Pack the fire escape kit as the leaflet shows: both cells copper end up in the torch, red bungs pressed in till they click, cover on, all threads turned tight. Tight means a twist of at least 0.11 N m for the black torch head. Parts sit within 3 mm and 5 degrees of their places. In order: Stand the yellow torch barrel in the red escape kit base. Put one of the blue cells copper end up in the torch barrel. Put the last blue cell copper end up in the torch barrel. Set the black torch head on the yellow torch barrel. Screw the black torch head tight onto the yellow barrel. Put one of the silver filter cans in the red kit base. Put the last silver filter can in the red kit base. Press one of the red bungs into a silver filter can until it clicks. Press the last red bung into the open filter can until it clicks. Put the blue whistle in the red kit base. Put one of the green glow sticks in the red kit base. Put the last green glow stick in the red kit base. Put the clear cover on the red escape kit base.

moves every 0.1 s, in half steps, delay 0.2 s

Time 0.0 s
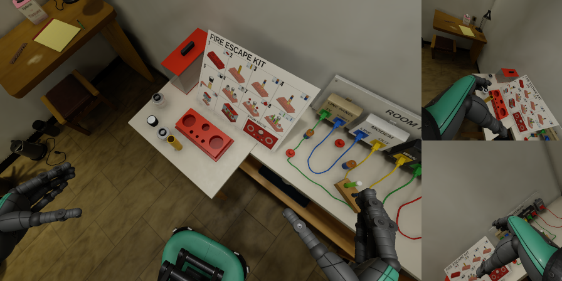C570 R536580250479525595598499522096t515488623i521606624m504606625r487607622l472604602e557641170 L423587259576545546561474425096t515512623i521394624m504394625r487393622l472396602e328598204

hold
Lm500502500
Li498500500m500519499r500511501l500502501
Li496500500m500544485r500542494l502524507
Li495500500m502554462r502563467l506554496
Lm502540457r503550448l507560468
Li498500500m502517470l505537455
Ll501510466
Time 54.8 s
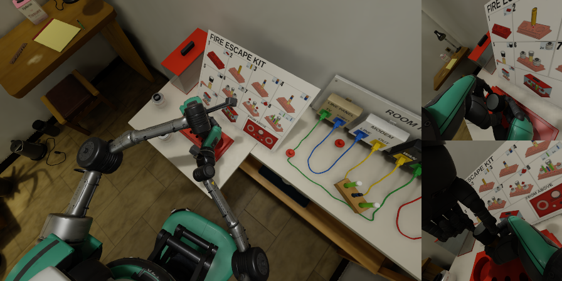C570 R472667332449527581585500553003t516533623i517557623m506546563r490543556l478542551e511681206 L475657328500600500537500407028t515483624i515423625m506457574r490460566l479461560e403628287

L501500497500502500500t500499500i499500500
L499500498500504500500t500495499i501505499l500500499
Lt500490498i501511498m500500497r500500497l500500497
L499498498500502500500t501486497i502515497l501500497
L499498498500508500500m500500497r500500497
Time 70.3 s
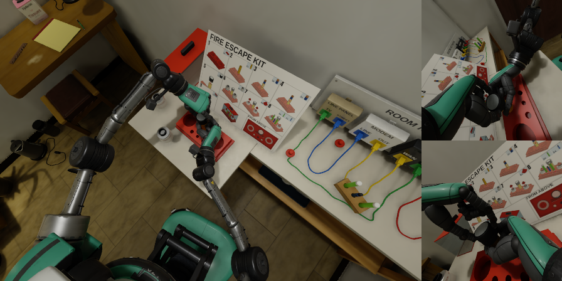C570 R472667332449528581585500553003t518534623i518556623m506547561r490543556l478542551e511681206 L475658329500600501418500558023t516479624i515426625m507455563r490458556l478458551e400626287

L497498499
hold
hold
L500498500500502500500t499493499i501509499
Lt500499500i500501500
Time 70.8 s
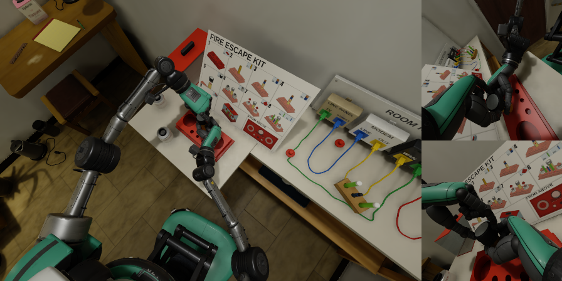C570 R472667332449528581585500553003t518534623i519556623m506547561r490543556l478542551e511681206 L474658328500600501421500562023t516479624i515426625m507455563r490458556l478458551e402626287

L499498498500496500500t500501500i500499500
L499498498498484501500t500502500i500499500
L500500500500454500500t500503500i500499500e433516511
L500500500500422500500t500503500i500499500
L496500497499404498500t499505500i500497500m500501504r500502502l500501502
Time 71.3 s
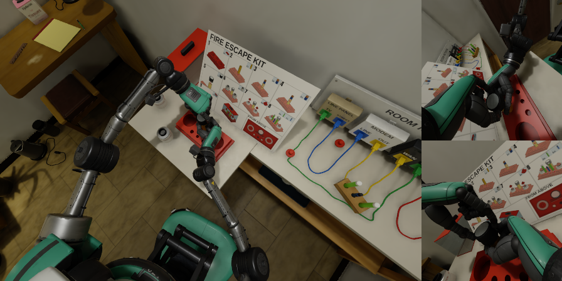C570 R473667332449528581585500553003t518534622i519556623m506547562r490543556l478542551e511681206 L475658329499600501413499550027t516481624i515423626m507455563r490458556l478458551e397627288

L498498496499402498500i500497499m500500506r500502506l500501503
L500500496499402498500i500498500m500500506
L503498496499402498500m500500506l501502504e454482495
L503498496499402498500i500501500m500501505r500500502
L501498497499402498500r500500502l501501503
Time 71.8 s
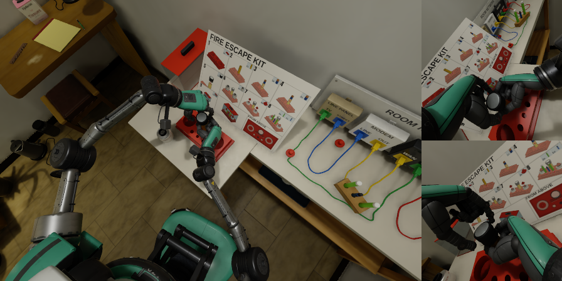C570 R473667332449528581585500553003t518534622i519556623m506547562r490543556l478542551e511681206 L474658328499600500406499465033t515486624i515419625m507456570r490460562l478460555e377628288

L501500497500400500500m500500502r500500502
L502498499500400500500r500500502l500500502
L502500499500400500500r500500502e561480503
L502500499500402500500
L502498499501402502500
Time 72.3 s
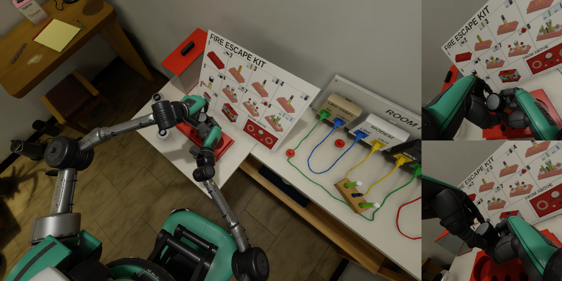C570 R473667332449528581585500553003t518534622i519556623m506547562r490543556l478542551e511681206 L475658328500600500469500405032t515486624i515421625m507456574r490460565l478461559e383623289

L501498497499406503500t500497500i500503500
L500500496498430501500t500495500i500505500e570490491
L498500496498460501500
Lt500496500i500505500
L499498498t500496500i500505500
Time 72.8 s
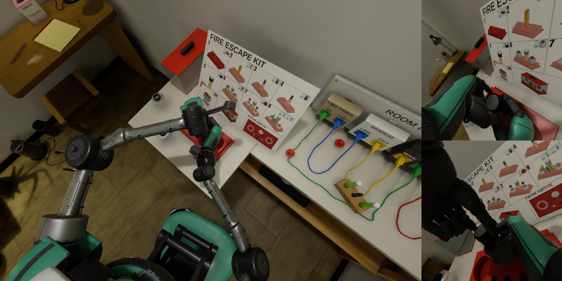C570 R473667332449527581585500553003t518534622i519556623m506547562r490543556l478542551e511681206 L475658328500600500536500407027t515482624i515425625m507456574r490460566l478461559e400621287

L499498498500504500500t500501500i500501500
Lt500495499i501505499m500500499
L500500500500504500500t501489498i502511498m500500497r500500497l501499498
L500500500500512500500t501486497i502514497
L500500500500544500500t501487498m500500497r500500497l501499497
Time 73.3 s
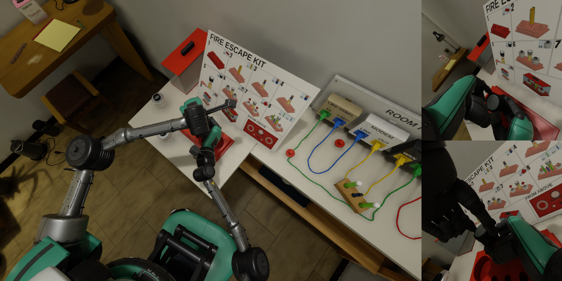C570 R473667332449527581585500553003t518534622i519556623m506547562r490543556l478542551e511681206 L475658328500600500535500406024t515481624i515426625m507456573r490460565l479461559e400621287

L500500500500580500500t501486498i502514498m500500497r500500497
L498500501500598500500m500500497l500500498e415508508
L497500499500600500500m500500497r500500497l500500498
L499500498500600500500i501514497m500500497l500500498
L500500500500602500500m500500497r500499497l500499498
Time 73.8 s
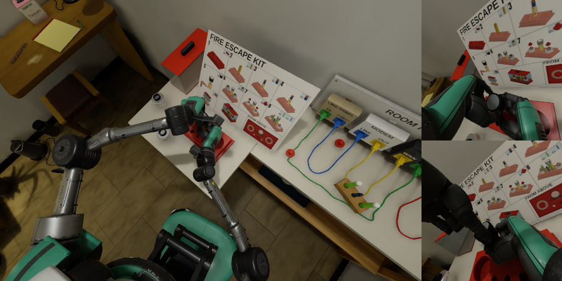C570 R472667332449528581585500553003t518534622i519556623m506547561r490543556l478542551e511681206 L475658328499600500470500405024t515480624i516427626m507456568r490460560l479460555e384623289

L498500501500602500500e461514496
L498500501499600498500m500500497r500499498l500499498
L498500501499600498500
L498500501500602500500
L500500500500602500500m500499499r500499499l500499499
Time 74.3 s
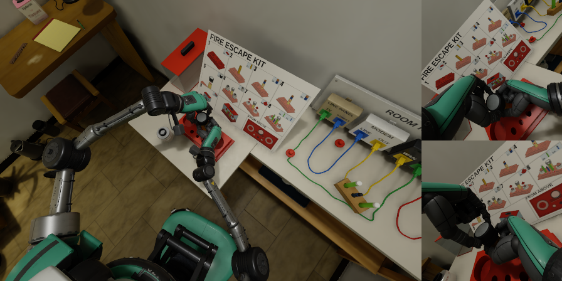C570 R472667332449527581585500553003t518534622i519556623m506547561r490543556l478542551e511681206 L475658328499600500406500466024t516480624i515427625m507456563r490459557l478459552e377628288

L500500500500600500500
L500500500500596500500
L500500500500592500500
L499498498500564500500
L499498498500528500500
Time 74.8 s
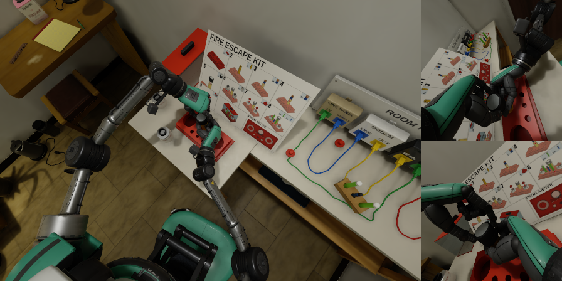C570 R472667332449528581585500553003t518534622i519556623m506547561r490543556l478542551e511681206 L475658328500600500414500552024t516480624i515427625m507455562r490458556l478458551e397627288

hold
Lt499487497r500499499
Lt499488497i502513497
L500498500500502500500t500495499i501506499
L499498498500504500500t500501500i500501500r500501501
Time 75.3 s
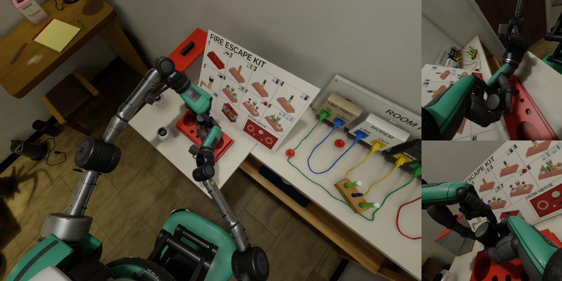C570 R472667332449528581585500553003t518534622i519556623m506547561r490543556l478542551e511681206 L475658328500600500421500562024t516479624i515426625m507455562r490457556l478458551e403626287

L499498498500500500500i500499500
L499498498500490500500t500502500i500499500
L500500500500462500500t500503500i500499500e444510510
L498500501500428500500t500504500i500497500
L497500499500408500500t500505500i500496499m500501505r500501502l501502503
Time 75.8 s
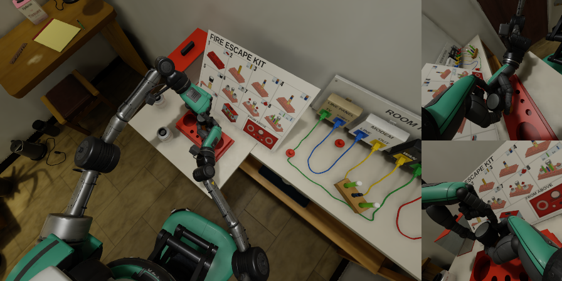C570 R473667332449528581585500553003t518534622i519556623m506547562r490543556l478542551e511681206 L475658328500600501415499553027t516482624i515423626m507455562r490458556l478458551e398627288

L498500496499402498500t499503500m500501506r500501506l500501504
L501498497499402498500i500499500m500500506l501502505
L501500497499402498500m500500506l500501502e445484496
L501498497499402498500m500500505r500500502l500500502
L501498497499402498500m500500504r500500502l500500502
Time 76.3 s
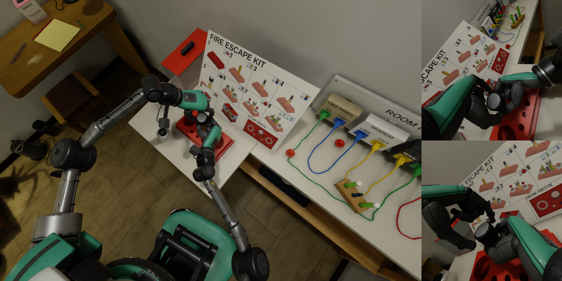C570 R473667332449528581585500553003t518534622i519556623m506547562r490543556l478542551e511681206 L475658328499600500405499470033t515486624i515420625m507456570r490459562l478460556e377628288

L501498497500400500500
L501500497500400500500r500500502l500500502
L504498498500402500500r500500502e554478502
L502498499500402500500
L501498497500400500500l501501501
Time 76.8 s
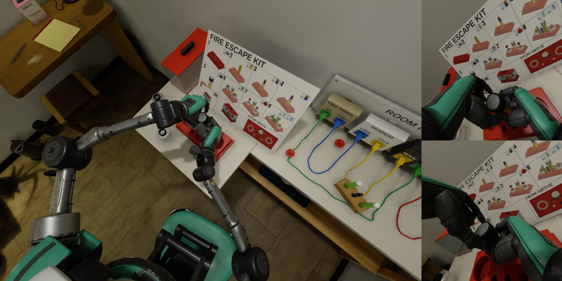C570 R472667332449528581585500553003t518534622i519556623m506547562r490543556l478542551e511681206 L475658328500600499464500407033t515486624i515420625m507456574r490459565l478460558e382623289

L501500497498400501500t500499500i500501500
L501500497499422503500t500495500i500505500e577490490
L499498498499452503500
L498498496499478503500t500496500i500505500
Lt500496500i500505500
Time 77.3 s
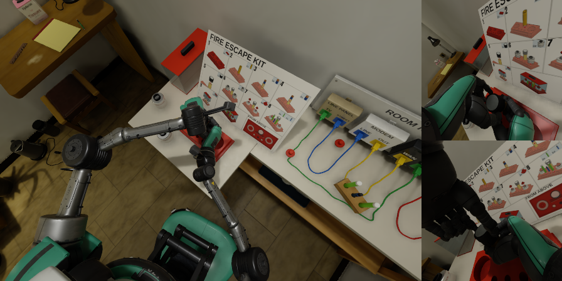C570 R473667332449527581585500553003t518534622i519556623m506547562r490543556l478542551e511681206 L475658328500600500535500406028t515483624i515424625m507456574r490459566l479461559e400620287

L499500498500504500500t500501500i500501500
L500500500500506500500t500496500i501506499m500500499r500500499
L500500500500506500500t500490499i501512498m500500497r500500497l500500497
L499500498500506500500t501486498i502514497l501500497
L499500498500532500500m500500497r500500497
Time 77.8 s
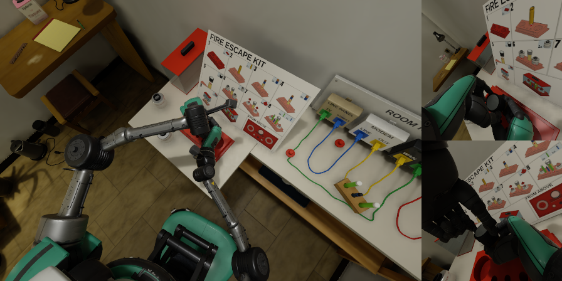C570 R473667332449527581585500553003t518534622i519556623m506547562r490543556l478542551e511681206 L475658328500600500535500406025t515481624i515426625m507456573r490459565l479461559e400620287

L498500501500570500500t501485497i502515497m500500497r500500497l501499498
L496500502500594500500m500500497l500500498e414506509
L496500502500600500500m500500497r499500497l500500498
L500500500500602500500t500486497m500500497l500500498
L500500500500602500500m500500497r500499497l500499498
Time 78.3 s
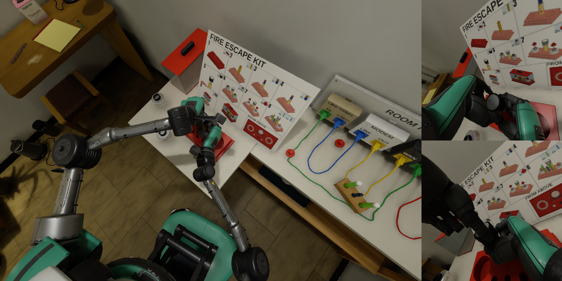C570 R472667332449527581585500553003t518534622i519556623m506547562r490543556l478542551e511681206 L475658328499600500475500403024t516480624i515427625m507456568r490460560l479461555e385622289

L498500501499602498500e454516495
L498500501499602498500m500500497r500499498l500499498
L498498501499600498500
L498500501499600498500
L499500503499602498500m500499499r500499499l500499499
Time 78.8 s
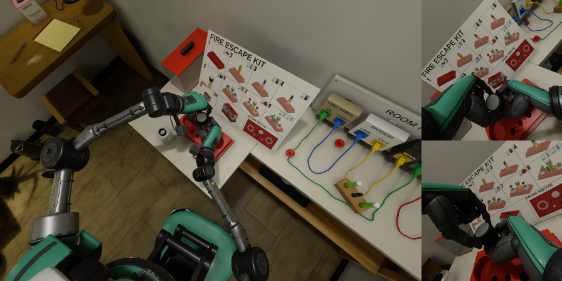C570 R472667332449527581585500553003t518534622i519556623m506547561r490543556l478542551e511681206 L475658328499600500408499461024t516480624i515427625m507456563r490459557l478459552e376626288

L498500501500602500500
L500498500500598500500
L500498500500594500500
L499498498500574500500
L499498498498538501500
